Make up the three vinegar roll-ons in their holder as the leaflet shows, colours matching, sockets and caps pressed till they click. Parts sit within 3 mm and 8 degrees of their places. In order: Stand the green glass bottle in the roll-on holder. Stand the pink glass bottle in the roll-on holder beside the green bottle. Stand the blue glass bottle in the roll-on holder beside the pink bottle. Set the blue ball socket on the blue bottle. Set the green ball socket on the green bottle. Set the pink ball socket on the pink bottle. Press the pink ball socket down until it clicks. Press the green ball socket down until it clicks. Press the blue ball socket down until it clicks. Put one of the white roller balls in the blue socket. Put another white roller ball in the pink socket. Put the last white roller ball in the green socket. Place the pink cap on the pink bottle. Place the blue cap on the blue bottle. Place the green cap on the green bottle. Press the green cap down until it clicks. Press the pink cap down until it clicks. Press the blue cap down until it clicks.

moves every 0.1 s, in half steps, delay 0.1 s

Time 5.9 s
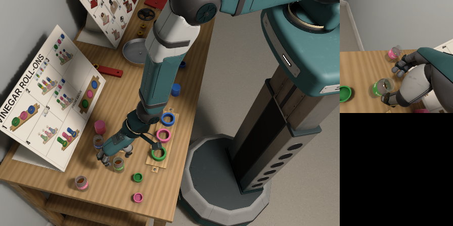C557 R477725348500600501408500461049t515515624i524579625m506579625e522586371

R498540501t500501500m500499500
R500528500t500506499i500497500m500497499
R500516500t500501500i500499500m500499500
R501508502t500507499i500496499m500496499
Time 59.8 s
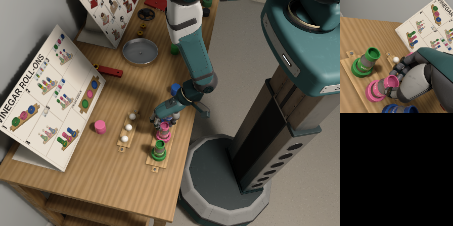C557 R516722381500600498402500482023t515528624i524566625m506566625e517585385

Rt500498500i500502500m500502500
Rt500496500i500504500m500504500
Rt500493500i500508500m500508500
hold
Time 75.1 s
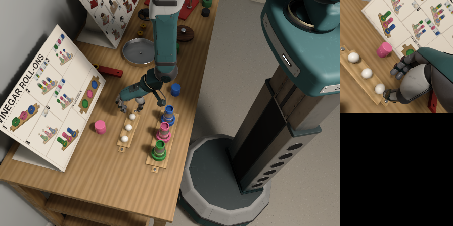C557 R485728400500600500400500500035t515522625i524572626m507572626e515587404

R502526499
R503536500
R501540502
R501536502
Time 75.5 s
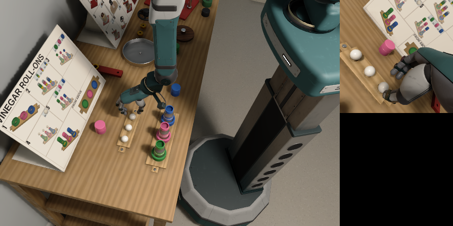C557 R485732400500600500400500500036t515521625i524572626m507573625e515592404

R500528500t500502500i500499500
R500520500m500498500
R500512500
Ri500499500m500499500
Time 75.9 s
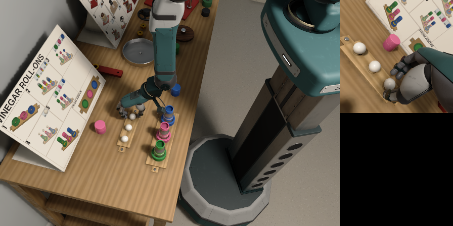C557 R485739400500600500400500500035t515522625i524572626m507572625e516598404

hold
Rt500506500i500494500m500495500
hold
Rt500506500i500494500m500495500
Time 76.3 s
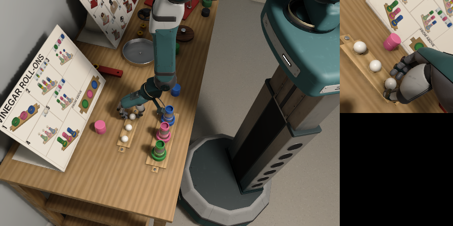C557 R485739400500600500400500500031t515524625i524570626m506570625e516598404

Rt500501500i500494500m500495500
Ri500494500m500495500
Ri500496500m500495500
Ri500500499m500495500
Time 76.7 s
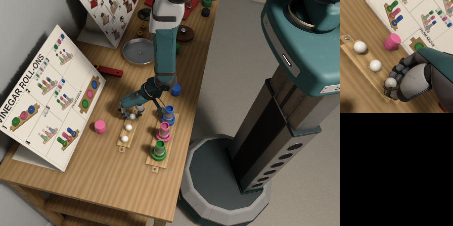C557 R485739400500600500400500500021t515527625i524563626m506563625e516598404

Rt500501499m500495500
Rt500506499i500496499m500499499
Rt501510498i499494499m500498498
Rt500509498
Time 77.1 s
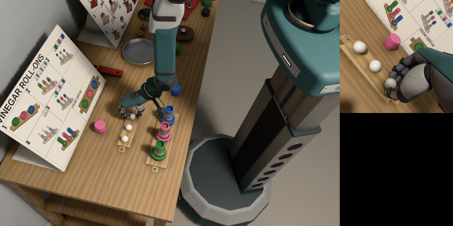C557 R485739400500600500400500500019t515526625i524562625m507560626e516598404

Rt501509498m500496498
Ri499494499
hold
Rt501509498
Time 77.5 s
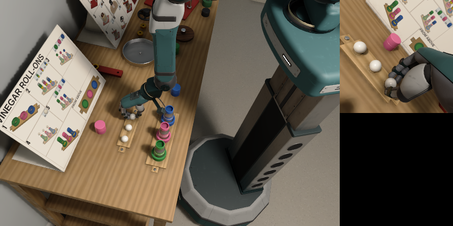C557 R485739400500600500400500500018t515528625i524561626m507561625e516598404

Ri499494498
R500488500t501510498
R502472499
R506446495
